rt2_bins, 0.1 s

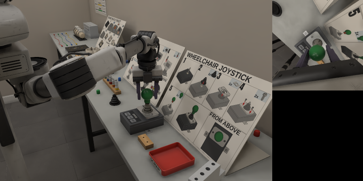R 617 -182 122, 0 1 -100, 83 -55 -1, 55. Base. Camera 124 -840 541, 50 75 -43, 82 -57 -4

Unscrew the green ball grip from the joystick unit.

0 128 128 128 128 129 125 127 128 128 128
